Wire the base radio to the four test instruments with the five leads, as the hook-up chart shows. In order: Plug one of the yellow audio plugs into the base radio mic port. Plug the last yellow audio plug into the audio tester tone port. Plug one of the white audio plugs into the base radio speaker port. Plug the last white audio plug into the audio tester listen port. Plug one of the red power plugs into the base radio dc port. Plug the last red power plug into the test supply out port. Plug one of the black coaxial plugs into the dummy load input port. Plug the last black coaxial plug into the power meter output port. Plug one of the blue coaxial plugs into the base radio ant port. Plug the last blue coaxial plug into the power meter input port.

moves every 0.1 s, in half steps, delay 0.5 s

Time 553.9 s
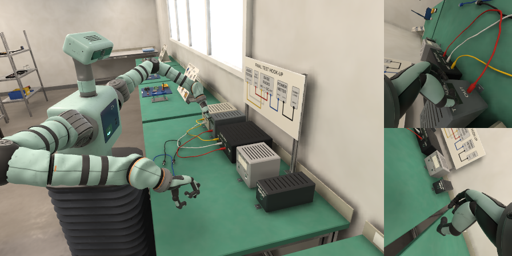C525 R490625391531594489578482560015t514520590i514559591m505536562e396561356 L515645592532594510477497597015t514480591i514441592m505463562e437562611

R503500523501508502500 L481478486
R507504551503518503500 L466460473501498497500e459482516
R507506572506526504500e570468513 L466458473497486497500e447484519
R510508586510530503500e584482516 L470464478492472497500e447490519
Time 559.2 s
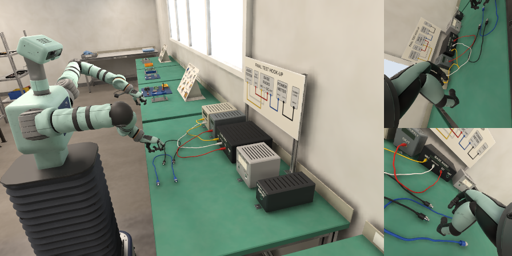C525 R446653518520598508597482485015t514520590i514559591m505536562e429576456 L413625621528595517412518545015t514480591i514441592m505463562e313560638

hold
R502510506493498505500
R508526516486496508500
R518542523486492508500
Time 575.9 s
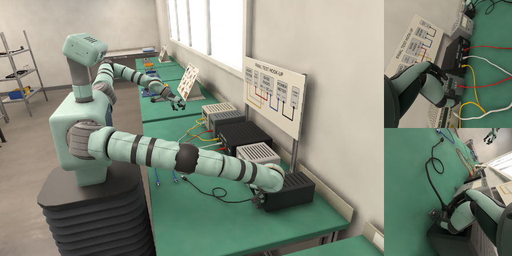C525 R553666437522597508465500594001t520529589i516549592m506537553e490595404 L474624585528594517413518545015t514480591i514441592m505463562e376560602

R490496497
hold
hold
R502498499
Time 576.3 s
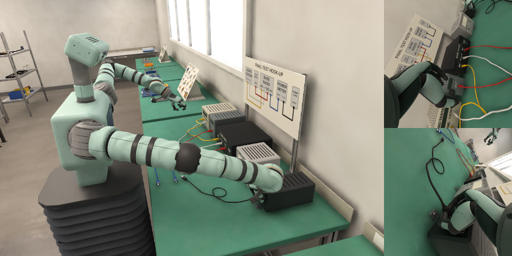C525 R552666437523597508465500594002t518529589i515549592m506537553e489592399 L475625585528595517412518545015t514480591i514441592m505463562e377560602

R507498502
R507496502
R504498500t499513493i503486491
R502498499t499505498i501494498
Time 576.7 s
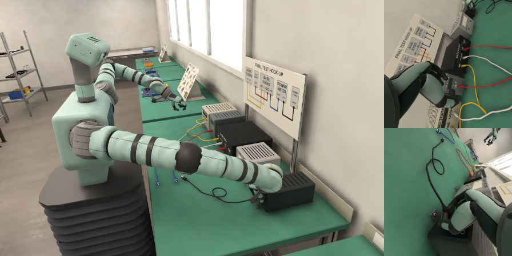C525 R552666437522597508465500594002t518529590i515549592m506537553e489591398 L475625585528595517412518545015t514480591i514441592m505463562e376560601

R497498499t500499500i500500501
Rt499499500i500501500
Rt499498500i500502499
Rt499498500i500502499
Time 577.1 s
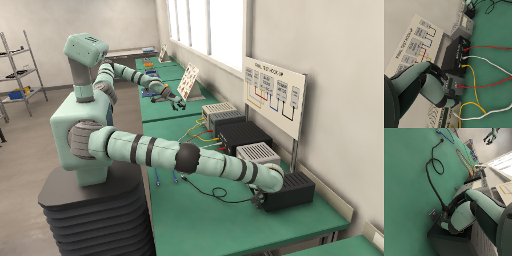C525 R553666437522597508465500594002t519529590i515549592m506537553e489593401 L474625585528594517412518545015t514480591i514441592m505463562e376560601

R497494499t499494500i499507499m500500501
R497476499500504500500t497491500i499509499m500499505
R495454498501508497500t496493501i499506500m500500505
R488430496502510493500t497498501m500499504
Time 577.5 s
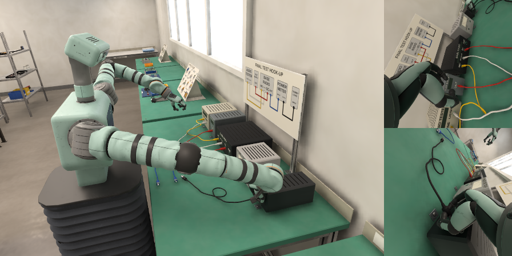C525 R553666437522597508465500594005t519527590i515551593m506537553e489592400 L475625585528595517412518545015t514480591i514441592m505463562e376560602

R481416497503514490500m500500505
R481426497502512488500t499501500i500499500m500500505
R486444497501508487500
R490468497503504490500
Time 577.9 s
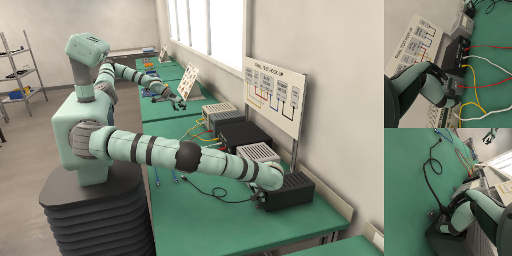C525 R553662437523597508468500595016t516519590i514559591m505537556e489587396 L475625585528595517412518545015t514480591i514441592m505463562e376560601

R495486498
R497494499
hold
hold
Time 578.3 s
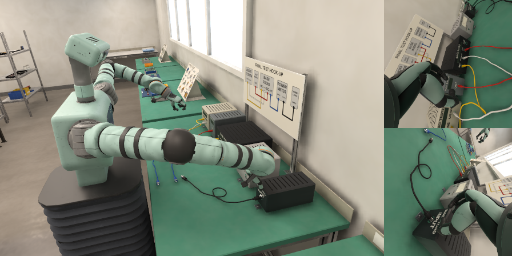C525 R550647436533594506476502597015t514520591i514559592m505537562e485572384 L475625585528594517412518545015t514480591i514441592m505463562e376560601

R497496499500502500500
hold
hold
R480486482
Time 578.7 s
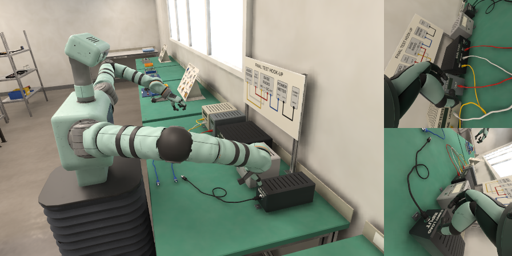C525 R550645436534594507477502597015t514520591i514559592m505537562e484571382 L475625585528595517412518545015t514480591i514441592m505463562e376560601

R463476465499502498500
R455472457504514499500
R455472457506526500500
R458472459509532501500
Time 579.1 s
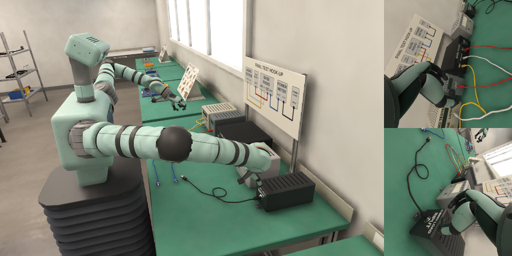C525 R549645436534594506478502597015t514520591i514559592m505537562e484571382 L475625585528594517412518545015t514480591i514441592m505463562e376560601

R460474460509534501500
R459474462510534503500
R459474462510534504500e449468464
R460474460510534503500e449470469
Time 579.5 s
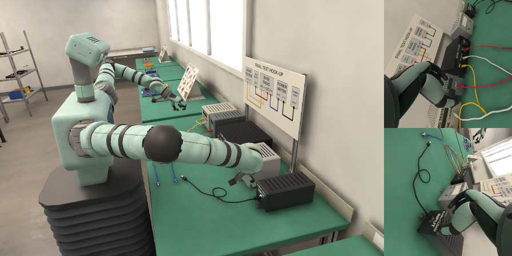C525 R541640428536593504488500599015t514520591i514559592m505537562e475564371 L475625585528594517412518545015t514480591i514441592m505463562e376560601

R459474460510534503500e444474468
R459474460510534503500e443480469
R459474462510532503500e441486470
R461476466510530503500e439504466
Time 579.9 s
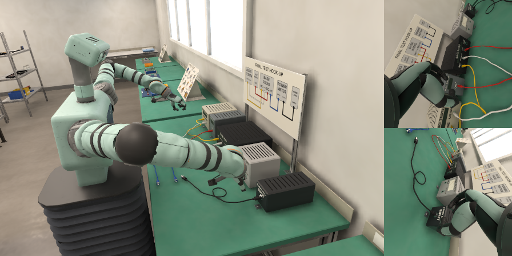C525 R533634420536593502515492599015t514520591i514559592m505537562e463557361 L475625585528595517412518545015t514480591i514441592m505463562e376560602

R463478467510530503500e435526461
R469480471508526503500e438534464
R475482475503522503500e451534474
R485488484501514502500e471520486
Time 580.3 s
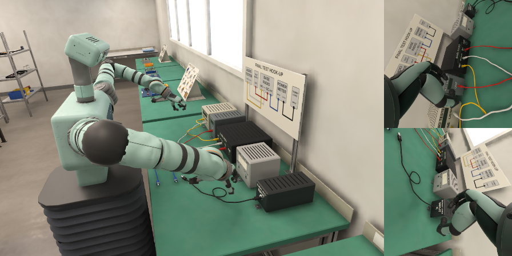C525 R524629411535594500539485591015t514520591i514559592m505537562e450553354 L475625585528594517412518545015t514480591i514441592m505463562e376560602

R493494494500506500500
hold
hold
hold
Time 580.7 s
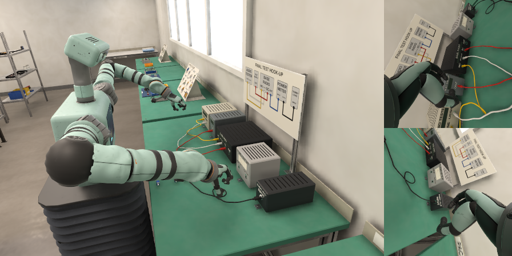C525 R517625405533594499556481580015t514520591i514559592m505537562e436560346 L475625585528594517412518545015t514480591i514441592m505463562e376560602

B496497500
B485492500
B472485500
B461479500
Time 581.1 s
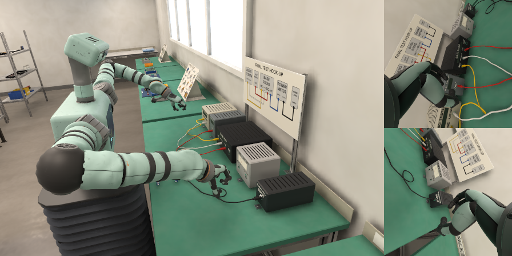C525 R517625404533594498559482579015t514520591i514559592m505537562e435561345 L475625585528595517412518545015t514480591i514441592m505463562e377560602

B454474500
B450472500
B451473500
B456476500
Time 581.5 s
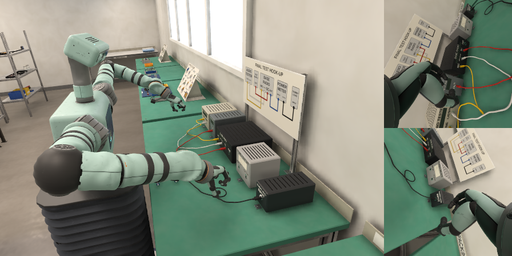C525 R513625401532595497559483579015t514520591i514559592m505537562e429561340 L471626581527595516412518545015t514480591i514441592m505463562e370560597

B465481501
B476487501
B489494500
hold
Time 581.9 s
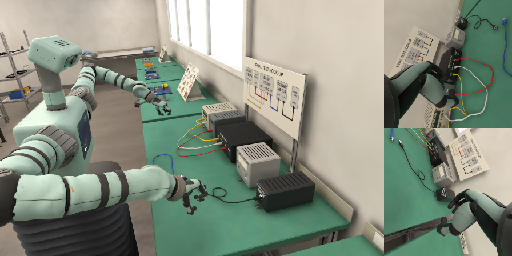C525 R492625382533594498558481579015t514520591i514559592m505537562e412561324 L451624563529594517413518545015t514480591i514441592m505463562e353560581

hold
hold
hold
hold
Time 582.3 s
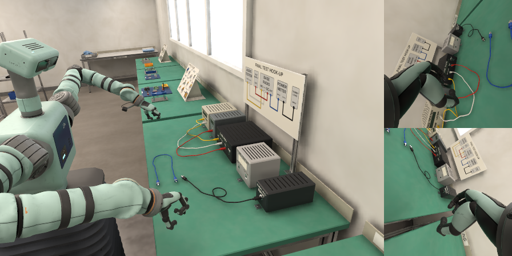C525 R483624374534594498558481579015t514520591i514559592m505537562e403560316 L441624555529594517412518545015t514480591i514441592m505463562e344560572

hold
hold
hold
hold
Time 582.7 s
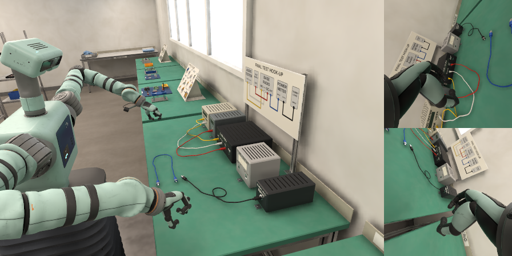C525 R485625376533594497558482579015t514520591i514559592m505537562e403561316 L443625556528595517412518545015t514480591i514441592m505463562e344560572

hold
L500494494499502498500
L511490478496506495500
L528488457489512489500
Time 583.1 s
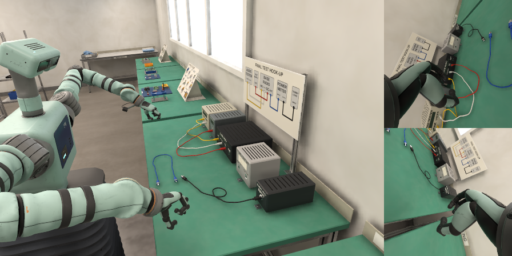C525 R484625375533594498558481579015t514520591i514559592m505537562e403560316 L442625556528594517412518545015t514480591i514441592m505463562e344560572

L546484432483518483500
L561478409476522477500
Re500498500 L569472391469522469500e578510506
L574466376460518464500e590522505
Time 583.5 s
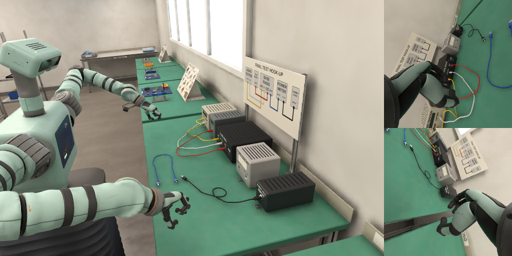C525 R484625375533594498558482579015t514520591i514559592m505537562e403561316 L444624554530594515414520546015t514480591i514441592m505463562e345559573

L574464367451512463500e603536498
L575464374444498462500e605558495
L572470388440484463500e603578487
L569484413440468472500e601596477
